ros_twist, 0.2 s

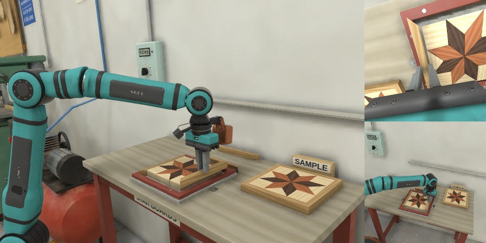R 703 -264 918, 0 0 -100, -41 91 0, 16. Camera 397 -1138 1291, 26 94 -22, 96 -29 -7

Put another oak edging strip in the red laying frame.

twist: {linear: {x: -0.004, y: 0.002, z: -0.021}, angular: {x: 0.00, y: 0.00, z: 0.00}}
gripper: {position: 0.000}
